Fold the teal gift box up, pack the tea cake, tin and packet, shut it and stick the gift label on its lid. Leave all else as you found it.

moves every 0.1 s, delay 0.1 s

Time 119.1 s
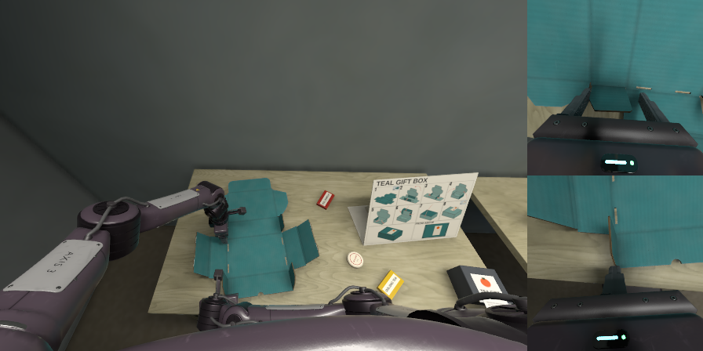C551 R466706280496595531599500513000e554626258 L459708342499600505513505401088e428592290

R501486532511501501500 L502495489
R501492534511501501500e497490526 L502495487
R501497533511501501500e495490524 L502494486496500500500
R502501529510500500500 L502493485
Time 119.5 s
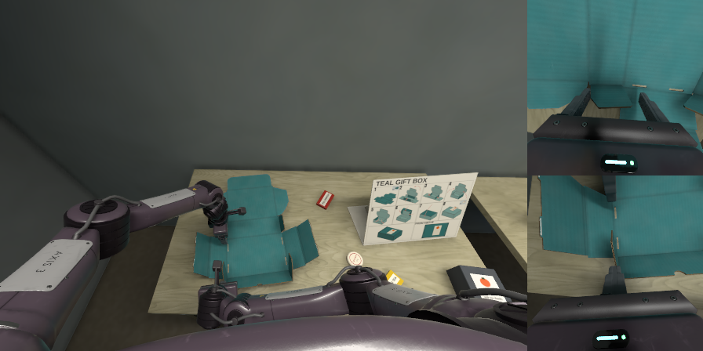C551 R465699291493589545599501513000e554623268 L459705340499600506513506401089e424590290

R502503523508500500500 L503492482495501499500
R503505519506501500500 L504491479493501499500
R503506514 L504491477491501499500e500495503
R503507509502500499500 L505493474490501499500e500495502
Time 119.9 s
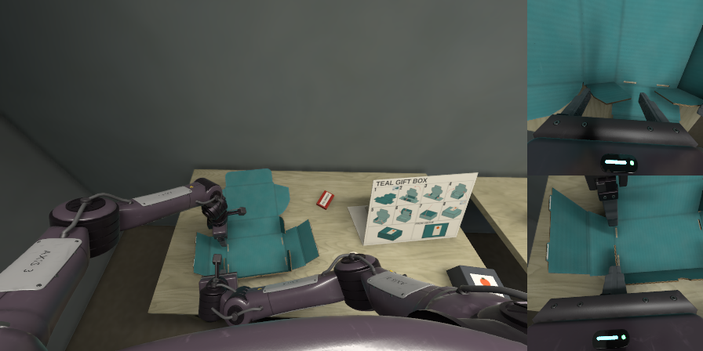C551 R464697299493584553599501512000e552620274 L460700336500600501513501401088e420588290

R504507506 L505494471491500499500
R504506502 L505499469493500499500
L504503471
R504505499 L504506473
